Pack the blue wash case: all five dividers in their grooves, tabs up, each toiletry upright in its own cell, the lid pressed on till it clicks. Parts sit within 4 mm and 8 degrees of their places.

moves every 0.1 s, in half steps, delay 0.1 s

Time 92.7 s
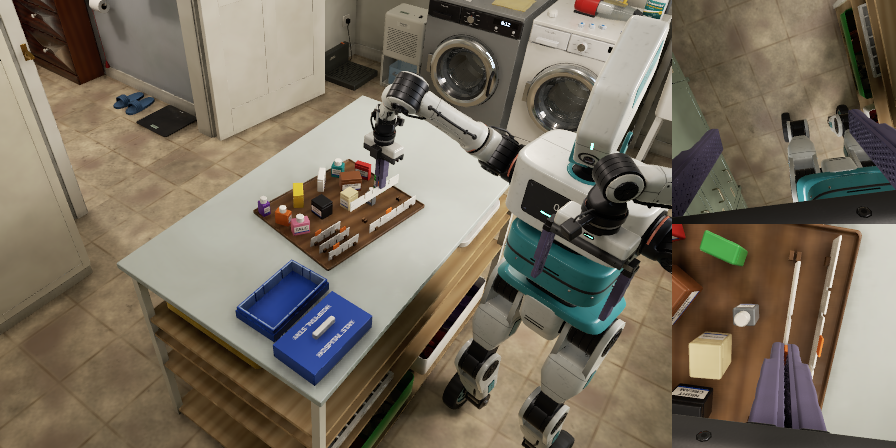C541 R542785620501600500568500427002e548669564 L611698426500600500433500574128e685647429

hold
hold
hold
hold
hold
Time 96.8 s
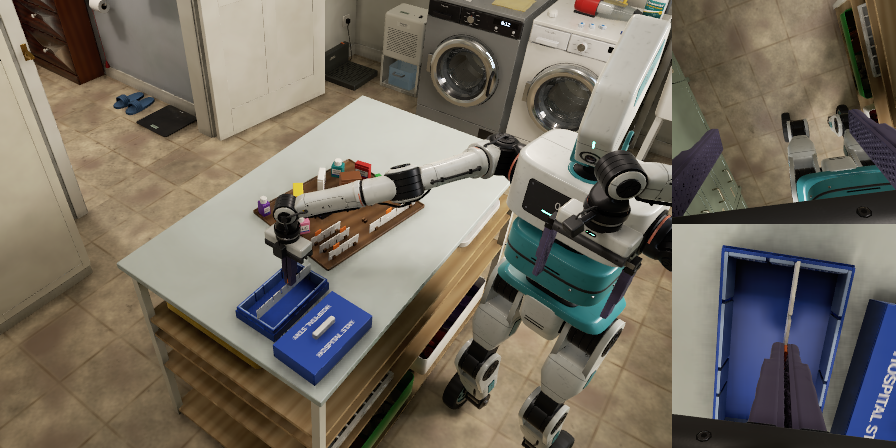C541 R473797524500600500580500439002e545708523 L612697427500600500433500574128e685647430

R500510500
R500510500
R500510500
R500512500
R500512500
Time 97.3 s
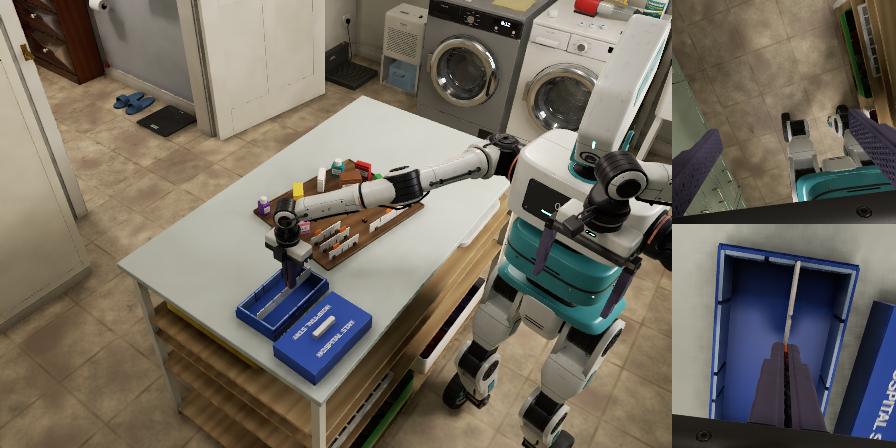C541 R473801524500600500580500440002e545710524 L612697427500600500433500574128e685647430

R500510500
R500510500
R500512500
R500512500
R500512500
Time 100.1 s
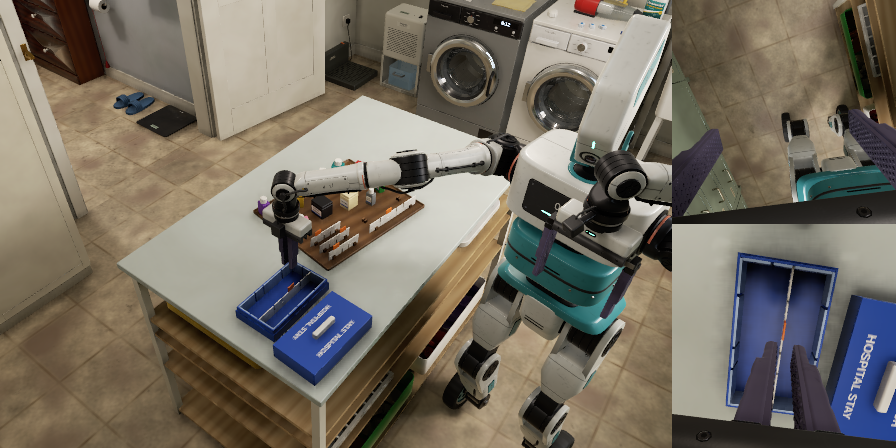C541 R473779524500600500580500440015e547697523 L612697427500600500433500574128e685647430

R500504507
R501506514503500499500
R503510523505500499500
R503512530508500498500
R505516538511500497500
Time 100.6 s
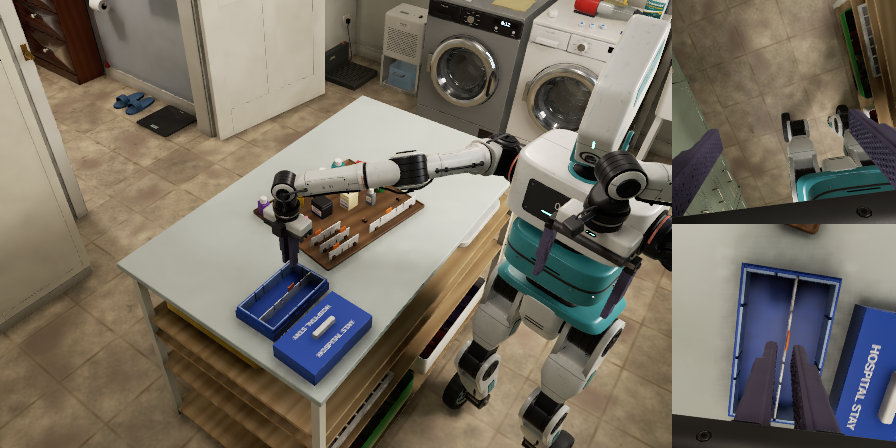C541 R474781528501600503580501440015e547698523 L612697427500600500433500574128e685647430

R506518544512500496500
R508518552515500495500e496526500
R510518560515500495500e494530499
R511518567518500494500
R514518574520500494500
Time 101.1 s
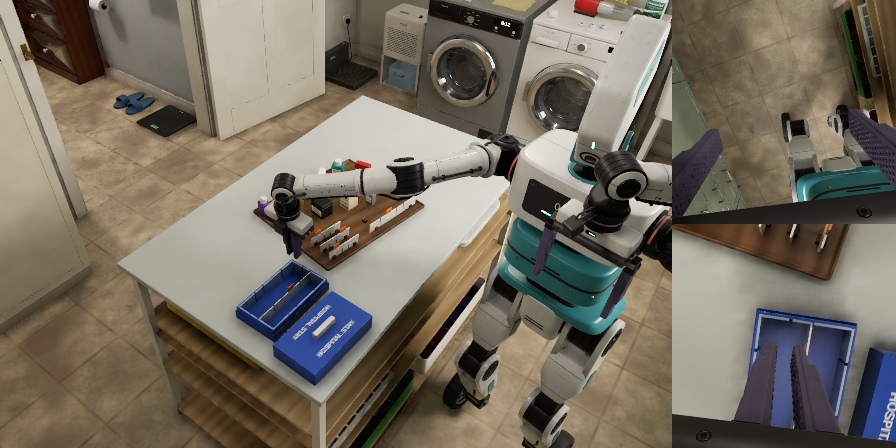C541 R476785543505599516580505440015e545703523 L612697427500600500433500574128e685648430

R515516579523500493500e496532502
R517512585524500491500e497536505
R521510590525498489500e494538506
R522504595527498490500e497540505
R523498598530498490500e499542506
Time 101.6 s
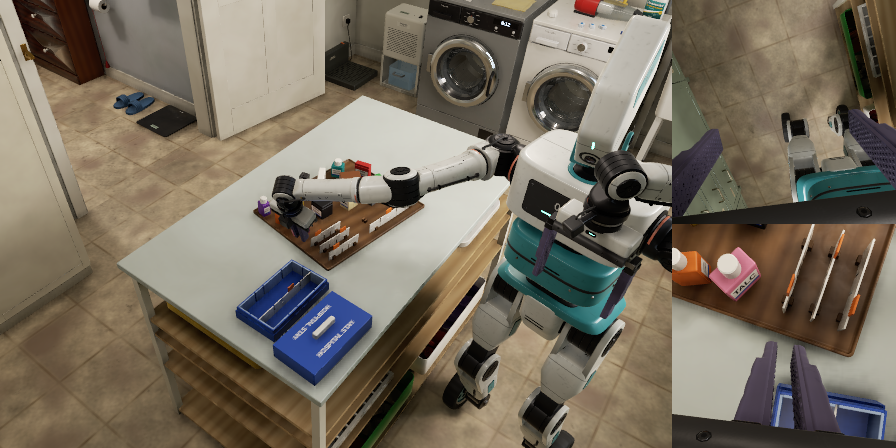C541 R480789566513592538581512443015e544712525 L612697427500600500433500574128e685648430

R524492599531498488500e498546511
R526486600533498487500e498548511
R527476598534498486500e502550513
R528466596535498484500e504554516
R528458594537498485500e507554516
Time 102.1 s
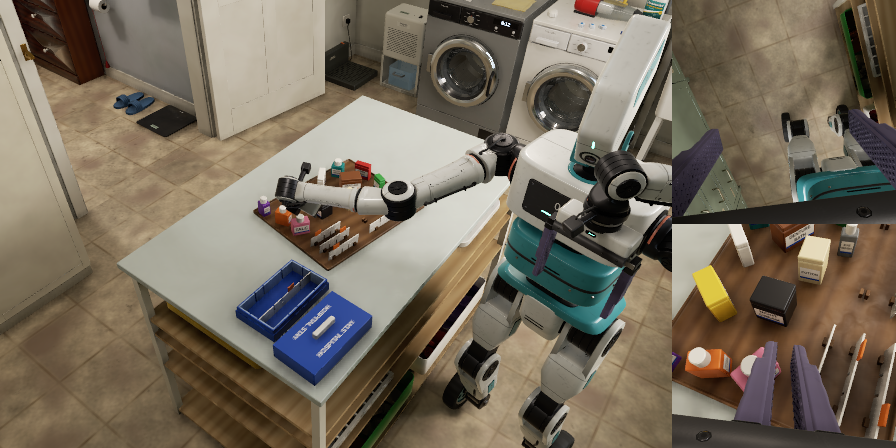C541 R487784594522574564584519449015e544724528 L612697427500600500433500574128e685647430

R527450586538496483500e507554516
R526442581541496483500e509556520
R525434571541496483500e510558522
R522428560542496481500e513558524
R516424547543496479500e516558531
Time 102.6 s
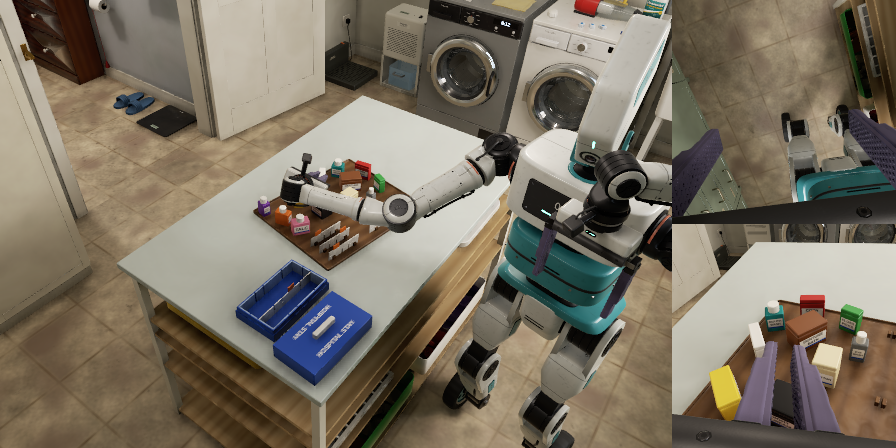C541 R495769616529541586589522460015e546740533 L612697427500600500433500574128e685647430

R513420533546494478500e519558530
R509418520546494478500e524558531
R506418501546494478500e526558534
R501422487547492480500e530558539
R499430471548492478500e532556543
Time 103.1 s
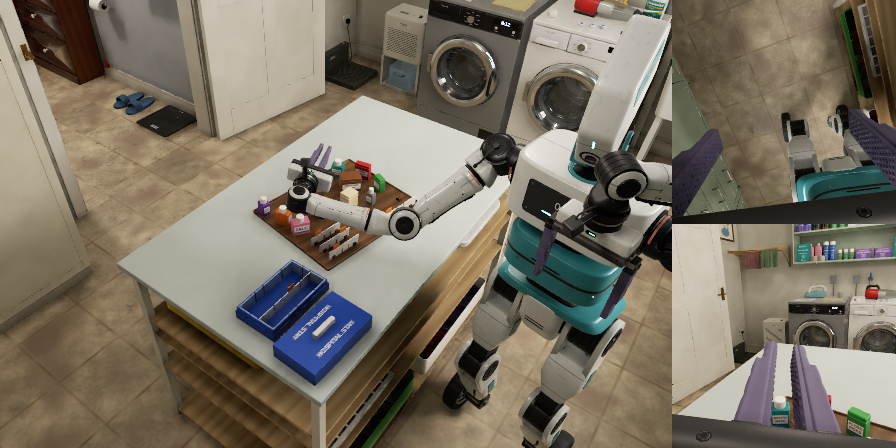C541 R497746621527496596595517474015e551755541 L612697427500600500433500574128e685647430

R496438456549492476500e536554545
R497446440550490479500e538552549
R498454429554488484500e543550556
R504460423558486488500e544546562
R510462417563480496500e546540570
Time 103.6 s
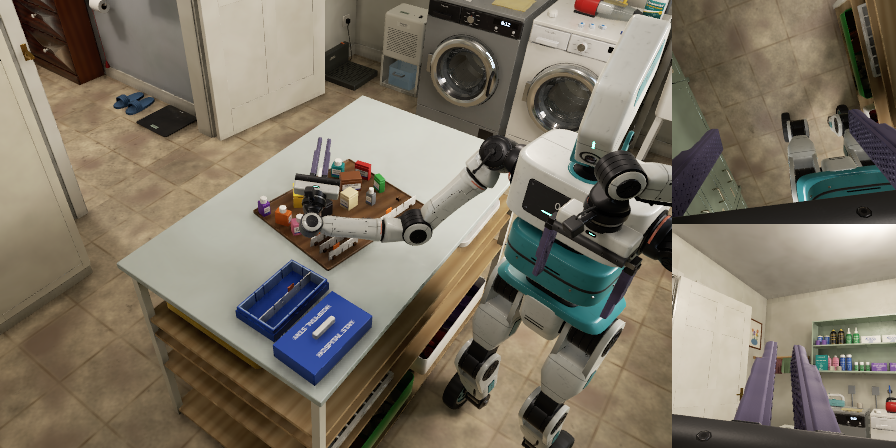C541 R497731606512446584599508491015e562770554 L612697427500600500433500574128e685647430

R519454411571474506500e545530581
R528442400583468513500e540518592
R534438385594468515500e534504595
R536450375596474511500e525492590
R531472371595484508500e516482582
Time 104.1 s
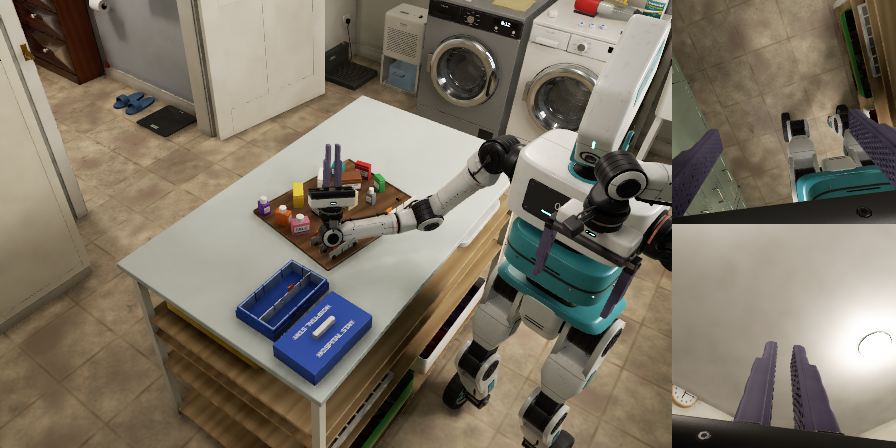C541 R504717577503403525597509525015e574778576 L612697427500600500433500574128e685647430

R523498369595494508500e506474579
R510526371598508508500e501464580
R493552377603526511500
R467554400596546518500e488428593
R440530436575560531500e480416584
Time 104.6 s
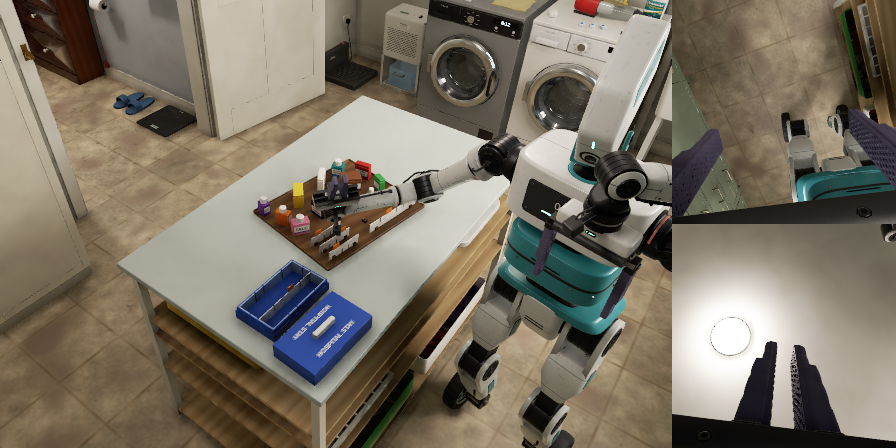C541 R506723543505422438598493517015e576769599 L612697427500600500433500574128e685647430

R426496460552562538500e474412566
R422472471536560538500e473414552
R422462474529556536500e473418540
R423464472528554535500e472418530
R426472467529550534500e473420521
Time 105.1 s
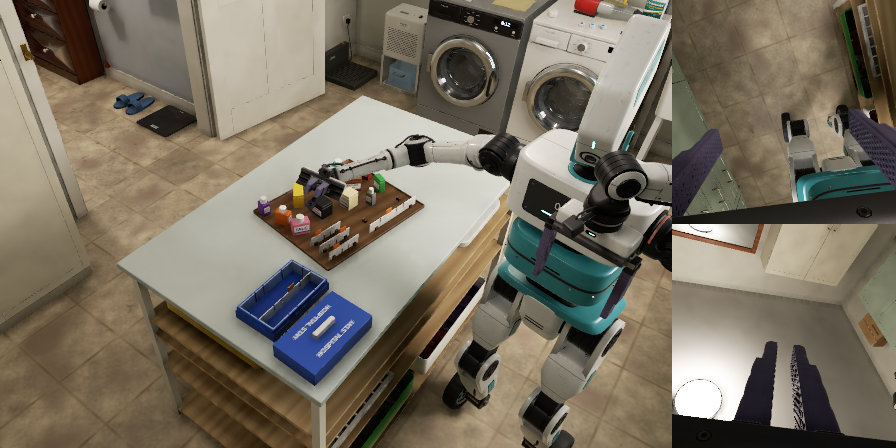C541 R487721532483452414589529466015e569747615 L612697427500600500433500574128e685647430

R431484459534546532500e474422512
R437500450540542531500e472420504
R448518438550536530500e469414498
R469544423560526529500e467404489
R503560413563510527500e464406478
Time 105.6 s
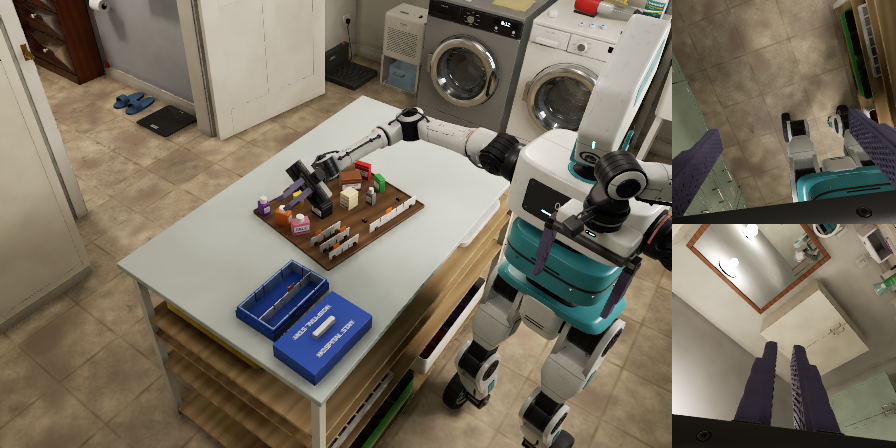C541 R472723518461479410559569458015e561724618 L612697427500600500433500574128e685647430

R538558425554492519500e477418479 Le502498501
R563546449537482508500e491438488
R571532475523476497500e500452496
R575532492521474489500e508458502
R574534505520476486500e514466508
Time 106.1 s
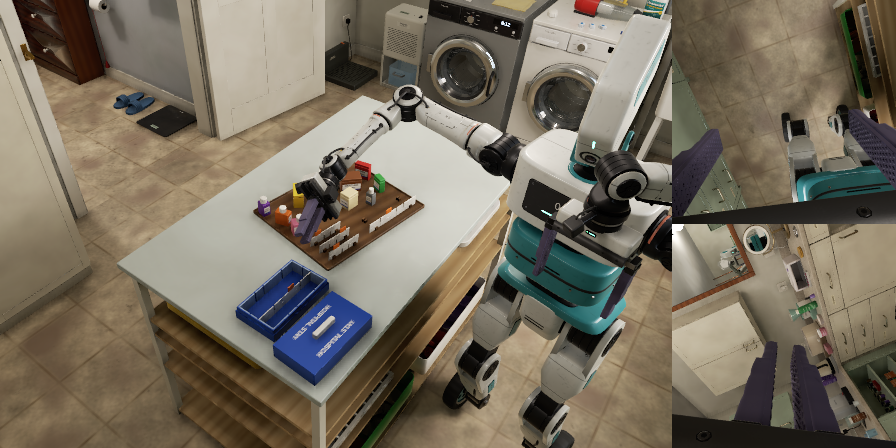C541 R485737503474511404553584495015e556705614 L612697427500600500433500574128e685647430

R573536518519478484500e517468510
R571542529520482482500e521470512
R568544539520484482500e525476517
R564546548521486480500e525480517
R560548555522490478500e528482519
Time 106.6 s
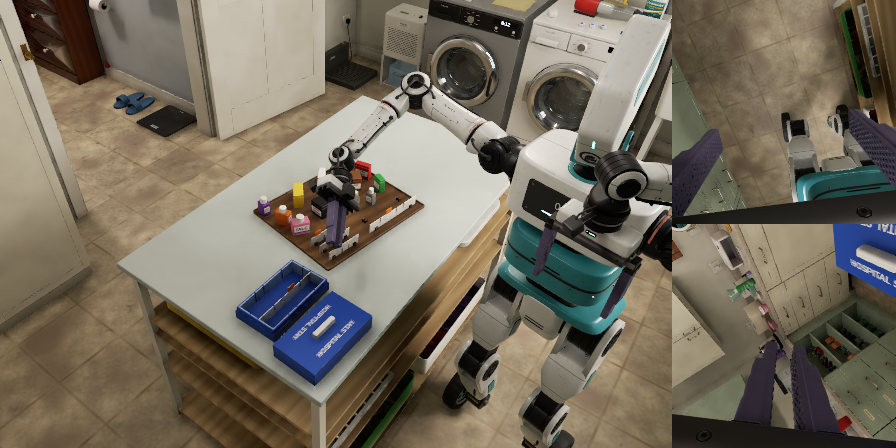C541 R505748511494532405565574520015e562696617 L612697427500600500433500574128e685647430

R560550559523494477500e532488521
R561550562522496476500e533492522
R560550564522496476500e533496522
R560548567523498474500e535500523
R561546565521500473500e534500521
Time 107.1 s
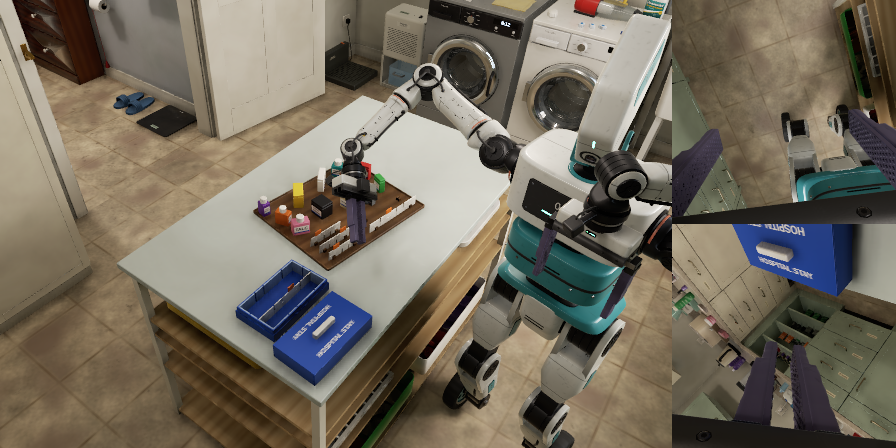C541 R521761528506551414577552536015e571693624 L612697427500600500433500574128e685647430

R562544563521502473500e538506523
R564540564523504470500e539510524
R563534566526506469500e542510523
R557528567528510470500e545512522
R550522565530512474500e544512520
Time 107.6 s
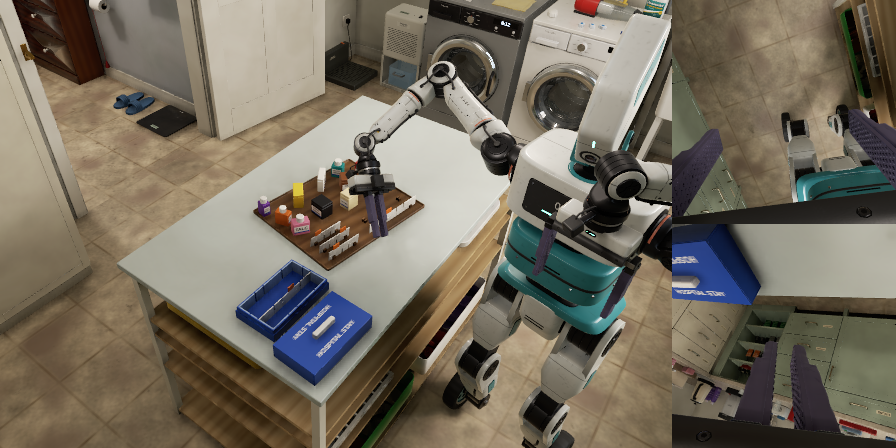C541 R538772546518565426590520540015e582694630 L612697427500600500433500574128e685647430

R540520561531514476500e542508516
R530518558531518479500e537510513
R523514558532520482500e535512512
R518512560531522484500e532512510
R512510558529524487500e530516509
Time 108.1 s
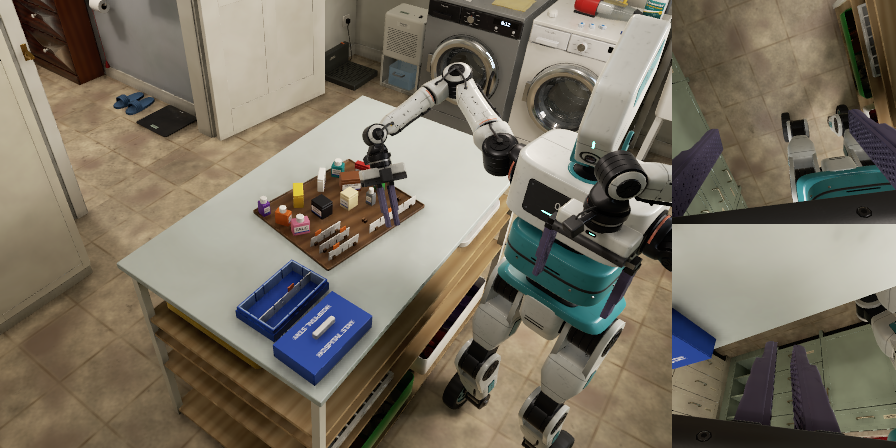C541 R548777563521580444597492525015e594697635 L612697427500600500433500574128e685647430

R508510556530524490500e530514509
R505508557528526491500e531512507
R504506556527528493500e527512505
R503506553526528495500e527514505
R500506551525528497500e523514505
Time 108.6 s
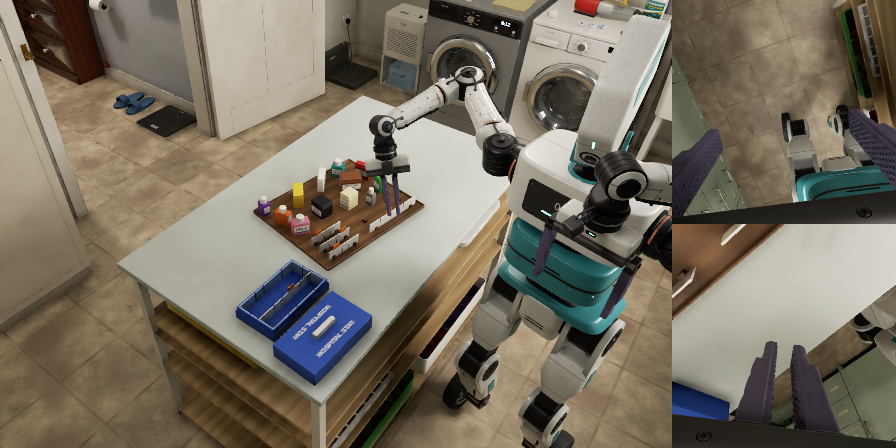C541 R549779579516591462598481495015e603701637 L612697427500600500433500574128e685647430

R498504550524528498500e521514503
R499502548523528497500e521510503
R500502547520528498500e520514502
R499500544519528500500e520516502
R499500541518526501500e518514501
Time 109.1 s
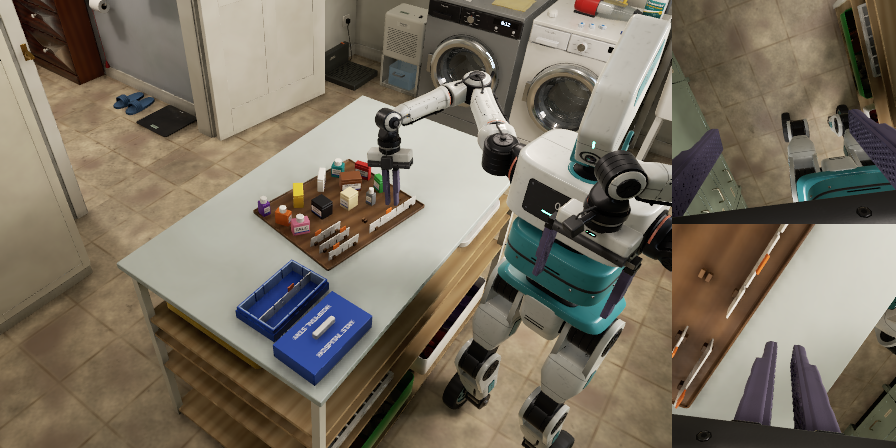C541 R549780593509597478592483465015e610705638 L612697427500600500433500574128e685647430

R501500538517524503500e521512501
R500498535515524502500e516510500
R499498532513524501500e513512501
R500498528511520502500e512510500
R501500526511518502500e513508501
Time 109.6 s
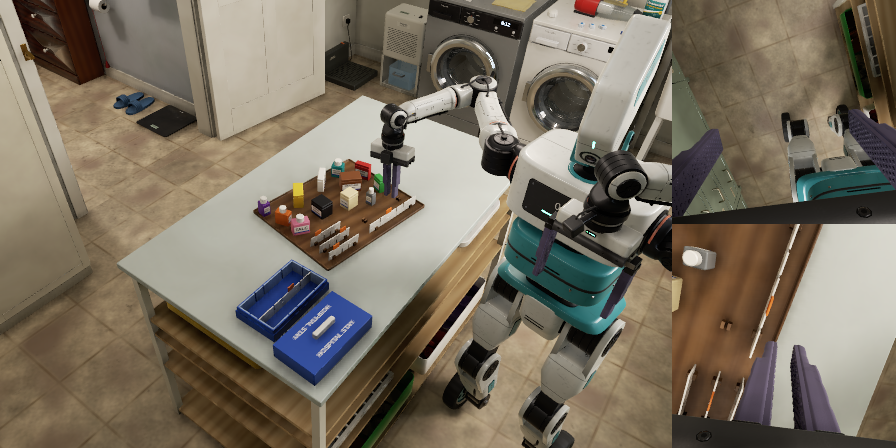C541 R549779603504600491581492442015e615709639 L612697427500600500433500574128e685647430

R500498523510516503500e510506499
R500498519508514502500e507508500
R501498517506512501500e507508500
R501500514506510501500e504506500
R500500512504508500500
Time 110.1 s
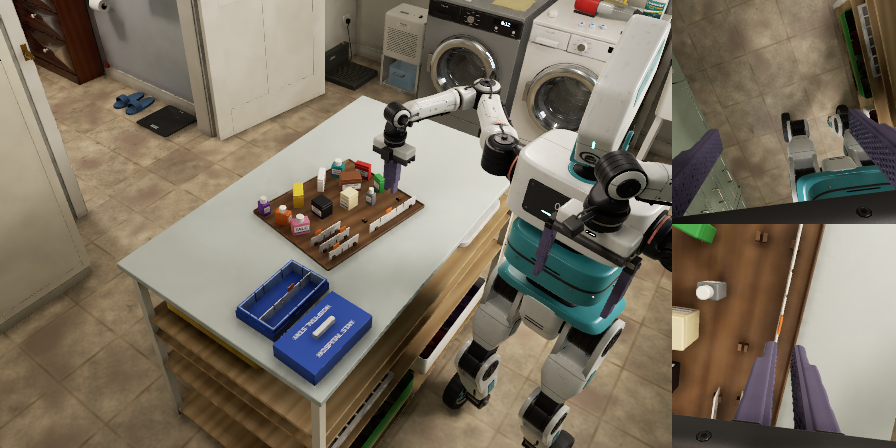C541 R549779608501600498572498431015e618711639 L612697427500600500433500574128e685647430

R499498506502506501500
R500500504502504501500
hold
hold
R501514498500500500510
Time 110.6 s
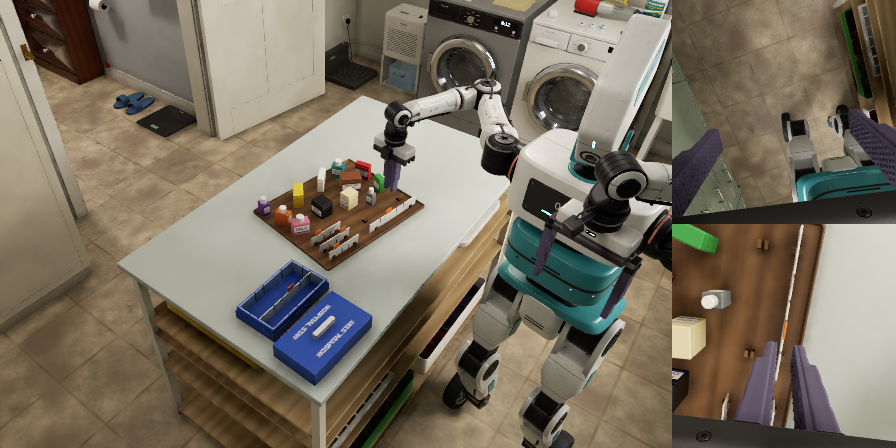C541 R549779610500600500569500428015e618711639 L612697427500600500433500574128e685647430

R501532498
R500548500e500512500 Le500502500
R500554500e497516501 Le498502499
R500548500e496510500
R500534500e496504500
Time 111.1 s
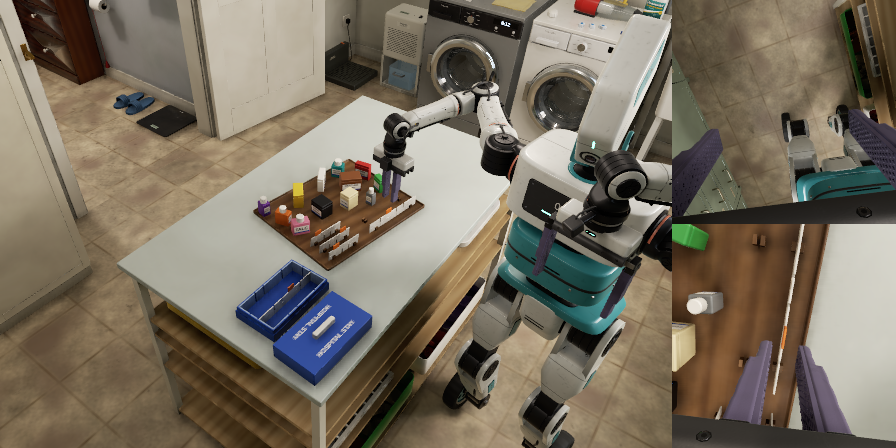C541 R549790610500600500569500428025e618713639 L612697427500600500433500574128e685647430

R500518500e500506500
hold
hold
hold
R502514501
R503530502500502500500
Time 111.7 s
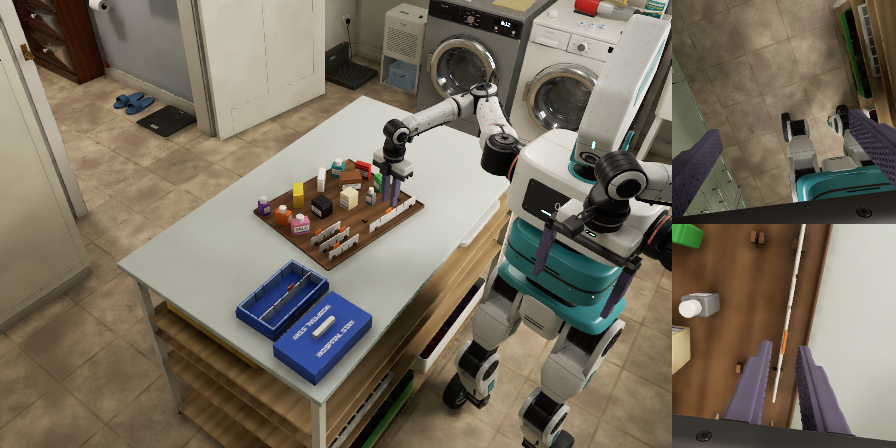C541 R549793610500600500569500428025e617714639 L612697427500600500433500574128e685647430

R502540501
R500542500500502500500
R500540500
R500532500e500516500
R500518500e500510500
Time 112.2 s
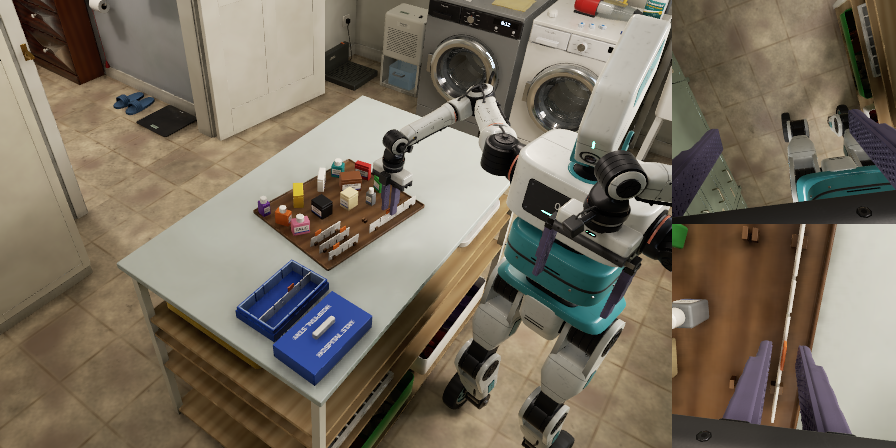C541 R549804610500600500568500427025e616716639 L612697427500600500433500574128e685647430

hold
hold
R501500498500500500475
hold
R500500500
hold
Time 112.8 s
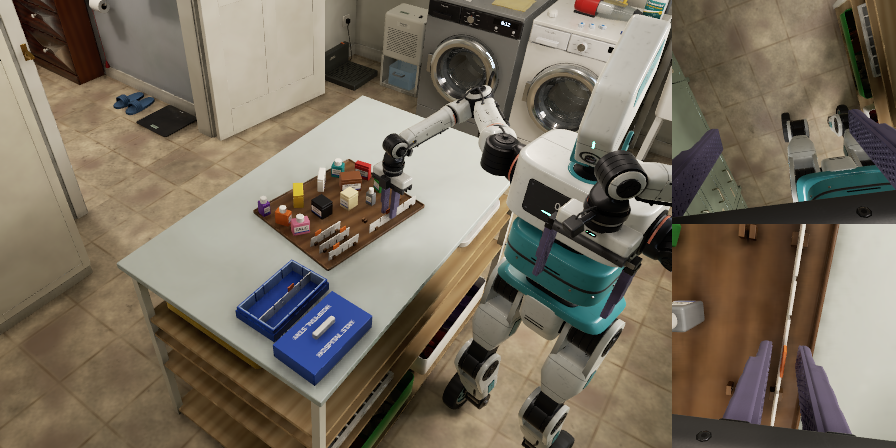C541 R550806610500600500568500427025e615717639 L612697427500600500433500574128e685647430

hold
hold
hold
hold
R500478500
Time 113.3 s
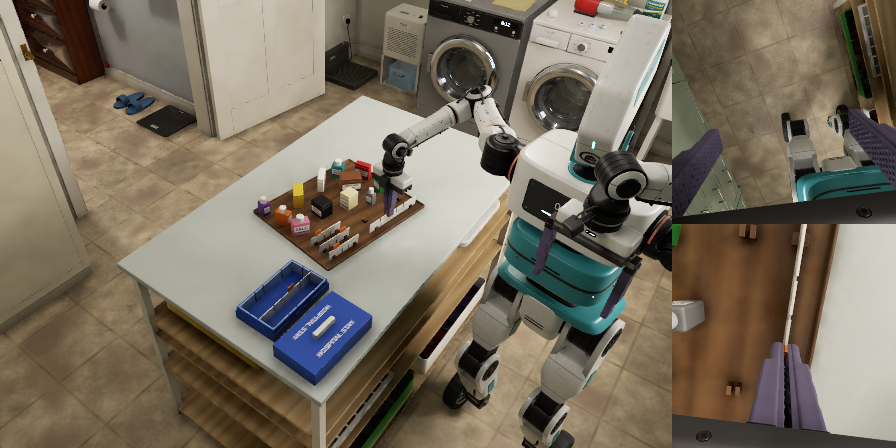C541 R550806610500600500568500427002e615717639 L612697427500600500433500574128e685647430

R500452500
R500428500e518484501
R500416500e516490500
R502428501
R500450500
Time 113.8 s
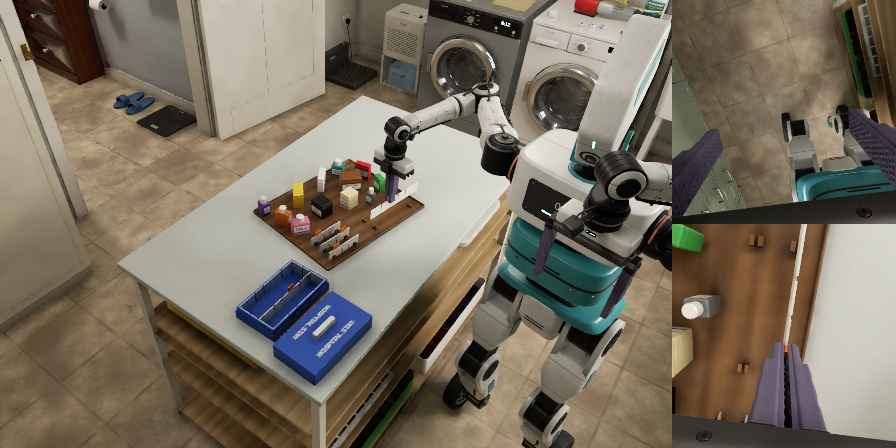C541 R549789610500600500568500427002e618714638 L612697427500600500433500574128e685647430

R500474500
hold
R500500500
hold
B501500500
B510500500
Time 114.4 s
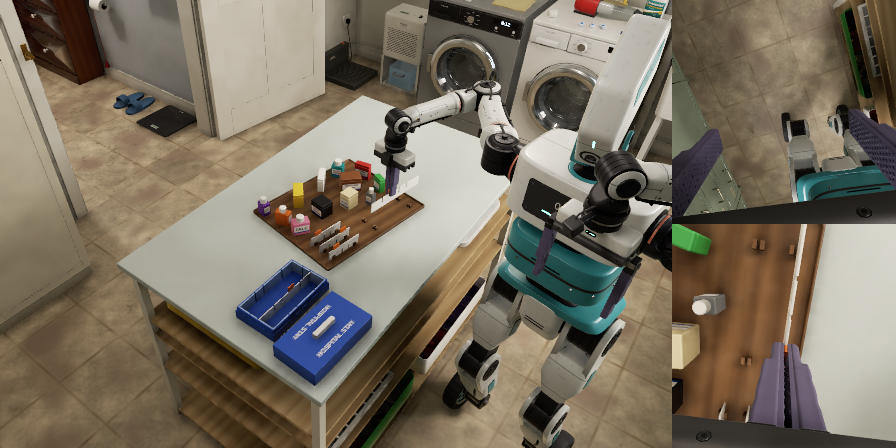C541 R550785610500600500568500427002e619712638 L612697427500600500433500574128e685647429

B524500500
B536500500
B540500500
B532500501
B516500501
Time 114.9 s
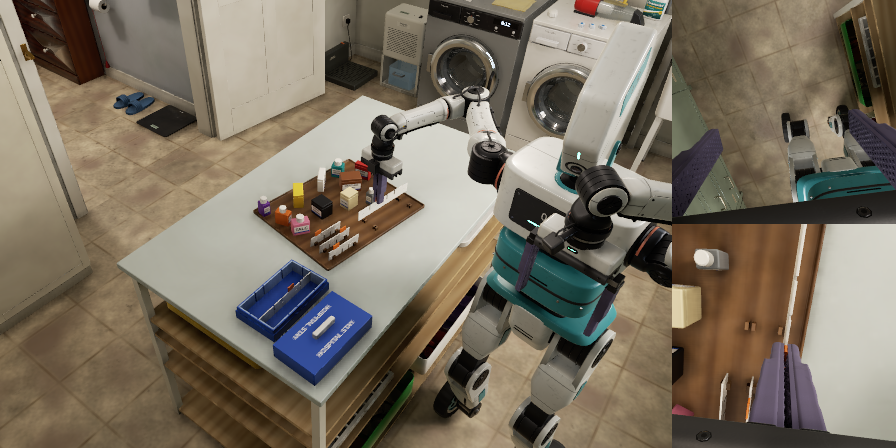C541 R538785599500600500568500427002e609712629 L600697416500600500433500574128e675647420

R504498505499500502500
hold
R500500500
hold
hold
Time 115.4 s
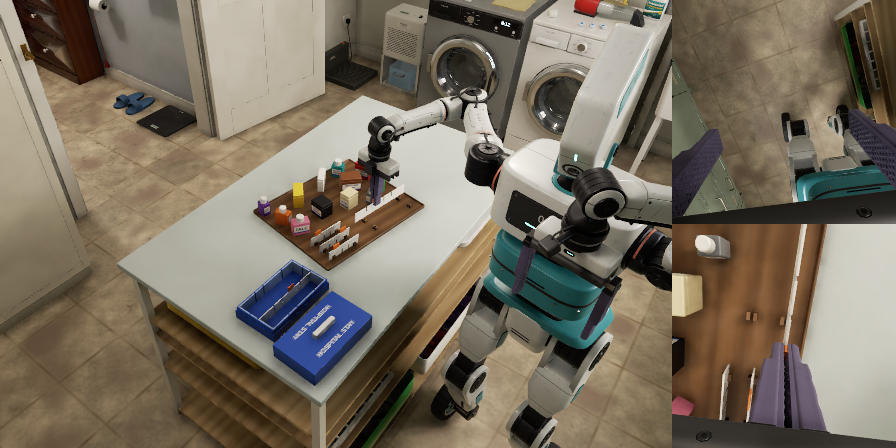C541 R536785598500600500568500427002e606712627 L599697415500600500433500574128e672647418

hold
R494490494500492500500
R485484486500482500500
R475490476500466500500
R465498465500450500500
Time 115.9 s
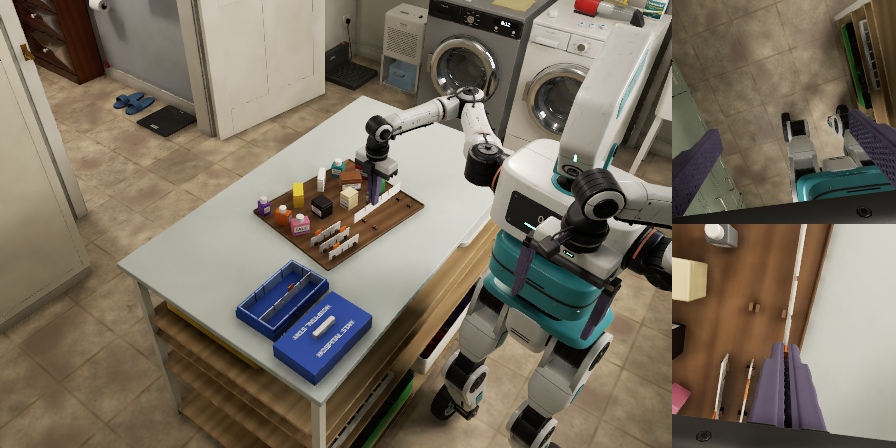C541 R534782596500600500575500434002e603712627 L599697415500600500433500574128e672647418

R458502458500442500500e437502500
R453504453500438500500e433508495
R452504452499436502500e433506490
R452504455499434502500e433502487
R453504453499434502500e434498486
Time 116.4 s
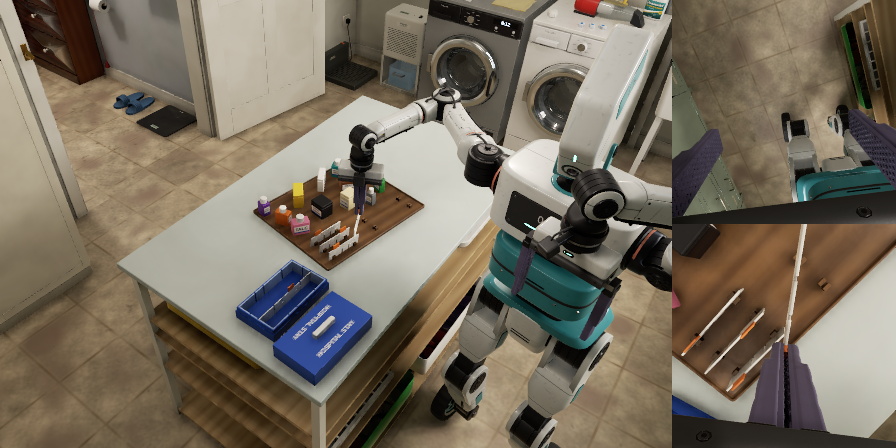C541 R522783583500600500599500487002e586712626 L599697415500600500433500574128e672647418

R453504453502436501500e434500481
R453502453502436501500e435502477
R453502453499436502500
R453504453499436502500
R452504455499436502500
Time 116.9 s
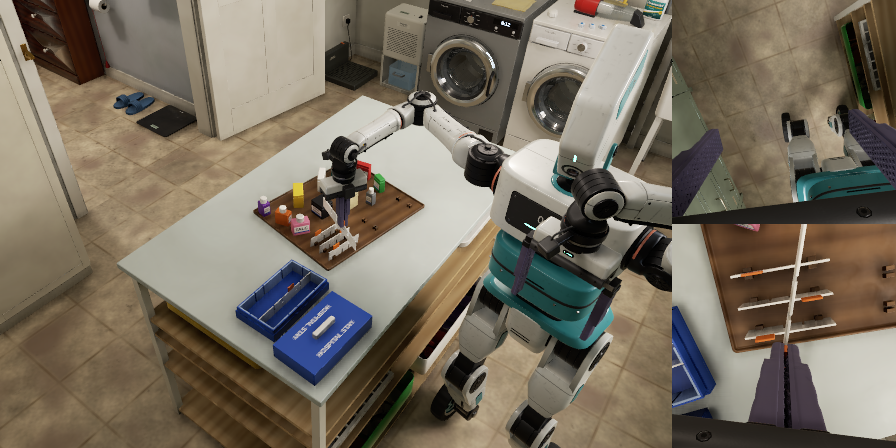C541 R509784570500600500588500548002e567712620 L599697415500600500433500574128e672647418

R451502454499436502500
R453504453500434500500
R453504453502434501500
R453504453501436503500
R453502453499436502500
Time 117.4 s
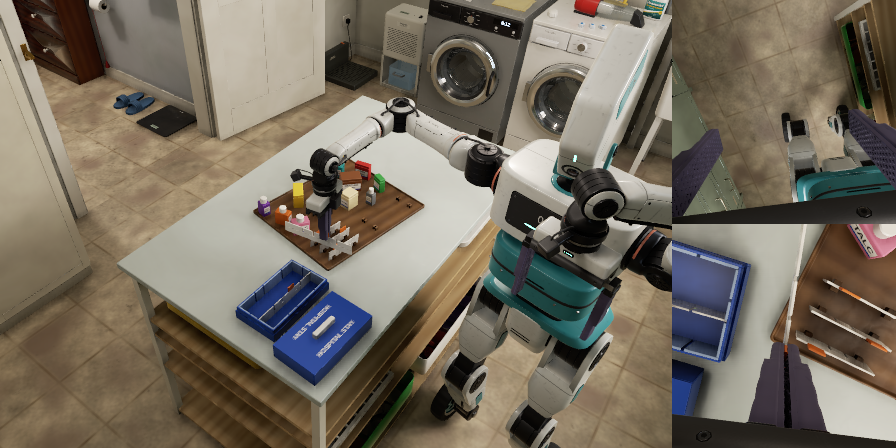C541 R496785557500600500543499590002e551712610 L599697415500600500433500574128e672647418

R453502453499436502500
R453504453499434502500
R452504455499434502500
R452504455499436502500e457498448
R453504453501436503500e460498446
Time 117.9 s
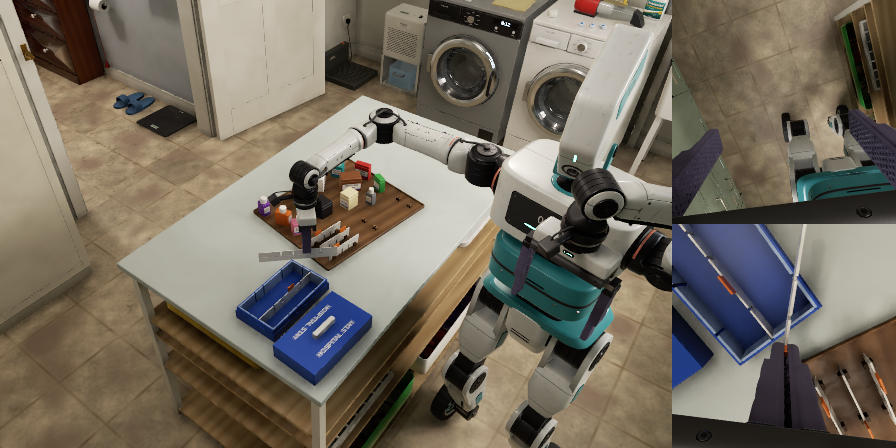C541 R483786544501600500481500598002e538713597 L599697415500600500433500574128e672647418

R452502452501434503500e460498443
R453502453499436502500
R456502457499440502500
R463506464502446501500
R475518476502464501500
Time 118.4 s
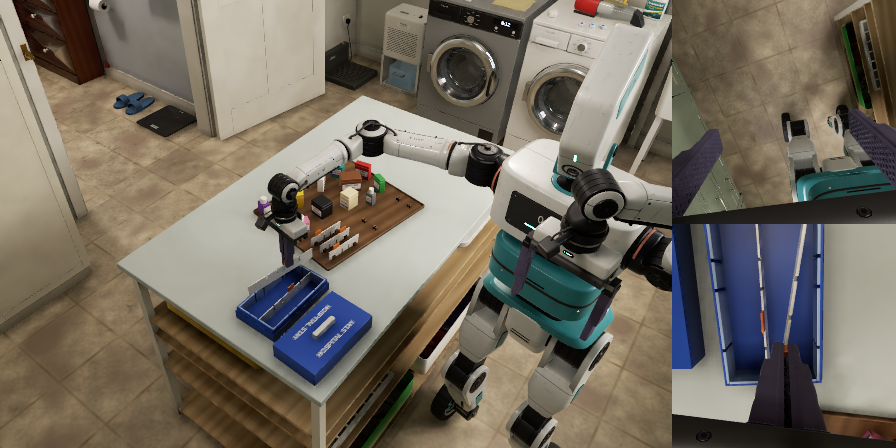C541 R470787532500600500429500571002e529713581 L599697415500600500433500574128e672647418

R487526487499482502500
R493518496499492502500
R498506499
hold
hold
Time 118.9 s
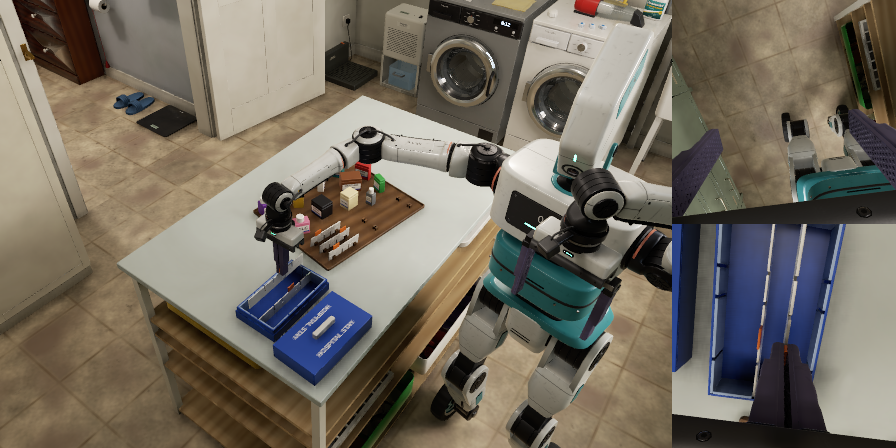C541 R468791529500600500420500560002e526715575 L599697415500600500433500574128e672647418

hold
R500504500
R498508499
R499512497
R501512498
R500510500
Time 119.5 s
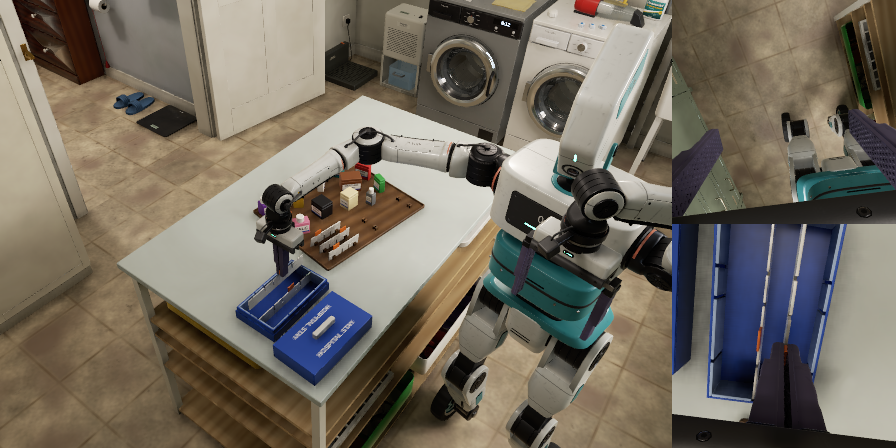C541 R467793529500600500420500560002e526715575 L599697415500600500433500574128e672647418

R500510500
R500512500
R500512500
R500510500
R500510500
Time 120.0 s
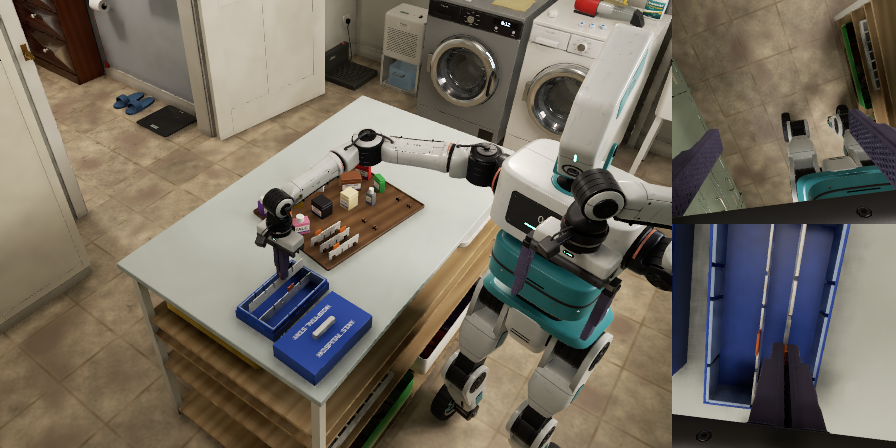C541 R468796529500600500420500560002e526716574 L599697415500600500433500574128e672647418

R500512500
R500512500
R500510500
R500510500
R500512500
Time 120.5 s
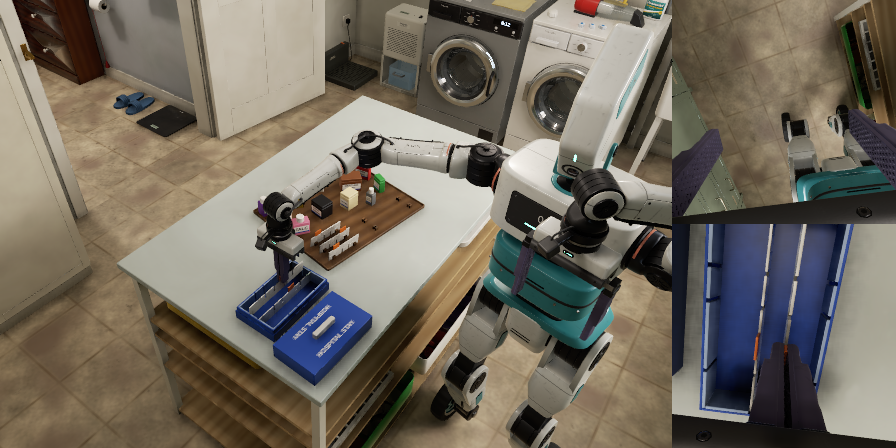C541 R467799529500600500420500560002e526717574 L599697415500600500433500574128e672647418

R500512500
R500510500
R500510500
R500512500
R500512500
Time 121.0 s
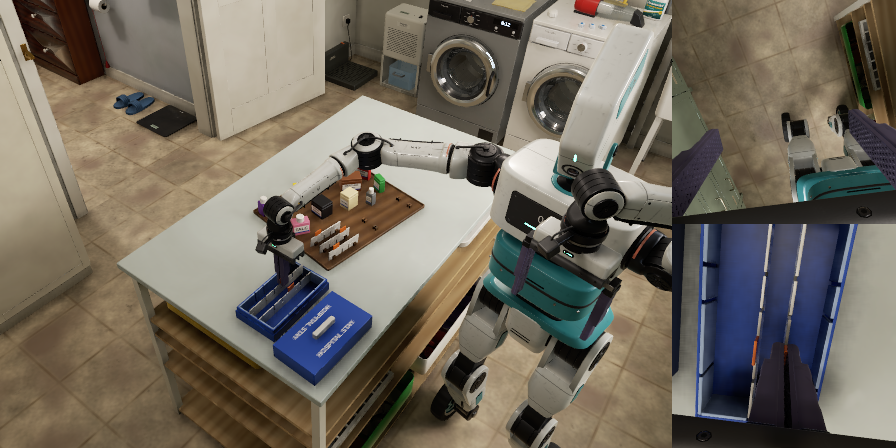C541 R467802529500600500420500560002e526718573 L599697415500600500433500574128e672647418

R500510500
R500510500
R500510500
R500510500500500500513
hold
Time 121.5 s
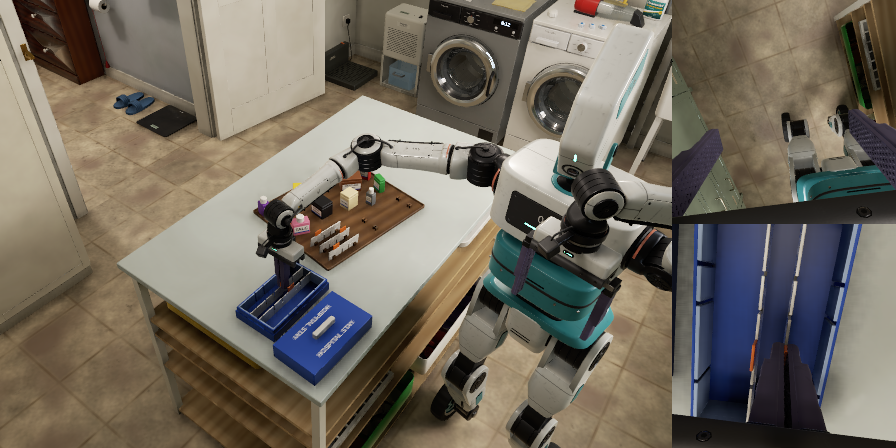C541 R467806529500600500420500561002e526719573 L599697415500600500433500574128e672647418

R500502500
hold
hold
hold
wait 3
R502482501
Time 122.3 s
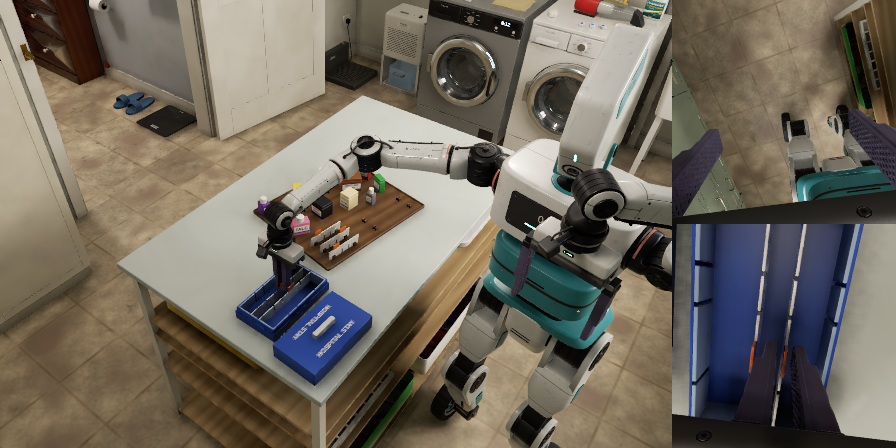C541 R467806529500600500420500560015e526720572 L599697415500600500433500574128e672647418

R503462502
R512440512500502500500
R523426523500504500510
R545436546498506499500
R564458564499508497500
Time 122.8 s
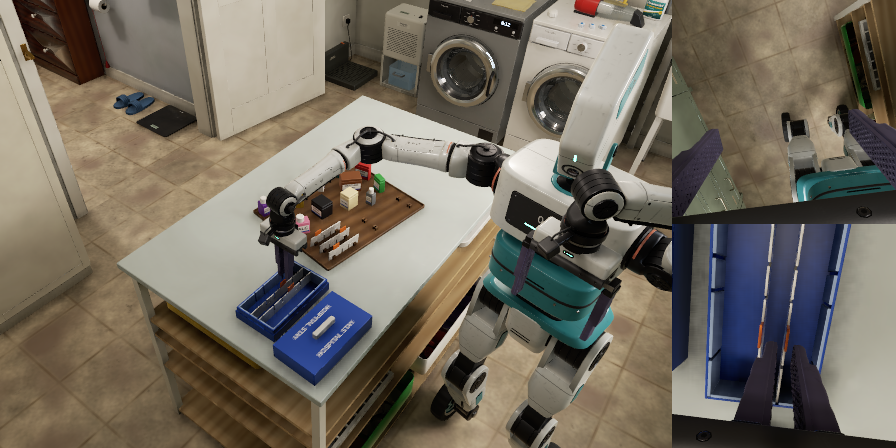C541 R470794531499600500421499562015e528715579 L599697415500600500433500574128e672647418

R576486576501510498500
R579506578501510498500
R581514579499510497500
R579516578499510497500
R573516572499508497500e572496562
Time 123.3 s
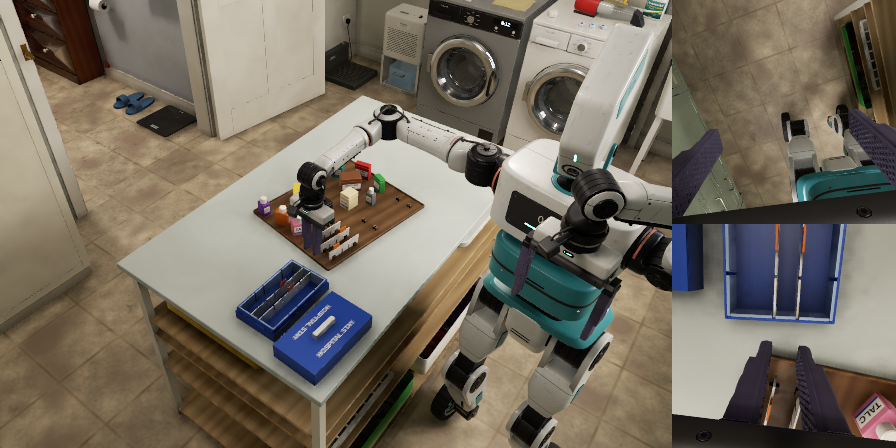C541 R490790552499600500427499568025e544712604 L599697415500600500433500574128e672647418

R565514563501508498500e563498550
R547510547501506498500e548498536
R531506530499504497500e531496519
R516506516e515498509
Re503500502
